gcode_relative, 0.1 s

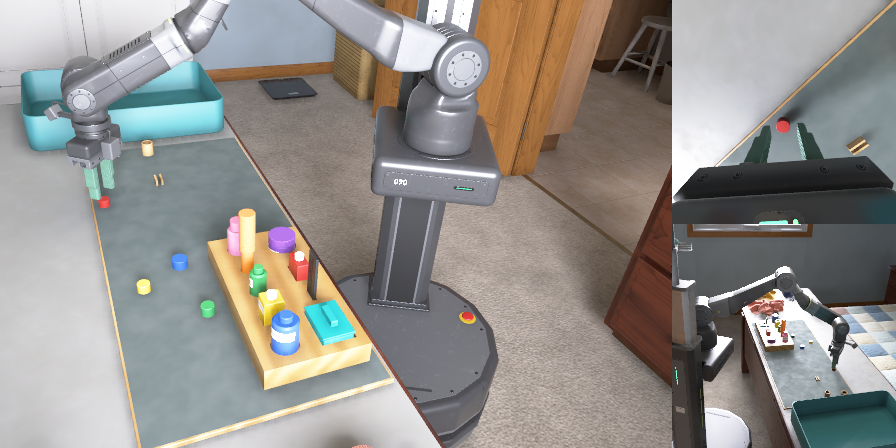R 239 -670 761, 0 0 -100, -98 17 0, 37. Base. Camera 1246 -162 1400, -83 -3 -55, -8 99 8

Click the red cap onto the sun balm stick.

G91 G1 X0.6 Y-0.1 Z-7.1
